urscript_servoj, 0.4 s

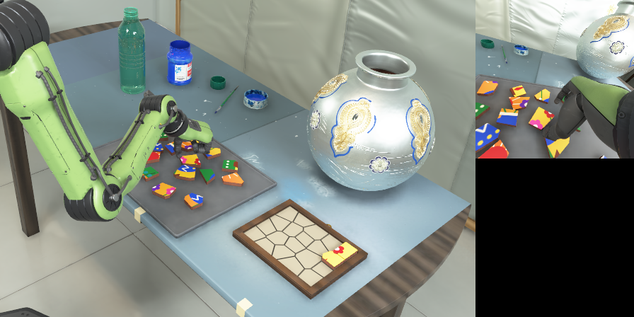R joints 0 21 107 -70 57, 504 -304 58, 21 17 -96, 71 -70 4, 38, tips 15 11 125, 15 83 125, 6 44 74, -10 40 66. Torso joints 715. Base. Camera -622 -851 932, 76 29 -58, 40 -91 8
servoj([-0.0062, 0.3703, 1.8599, -1.2139, 0.9877])
rq_move(155)
set_thumb([0.015, 0.011, 0.125])
set_index([0.015, 0.083, 0.125])
set_middle([0.006, 0.044, 0.074])
set_ring([-0.010, 0.040, 0.066])
set_torso([0.715])
set_base([0.000, 0.000, 0.0000])

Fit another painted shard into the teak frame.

servoj([0.0156, 0.3338, 1.7996, -1.1737, 0.9598])
set_ring([-0.010, 0.040, 0.065])
set_base([0.000, 0.000, 0.0001])
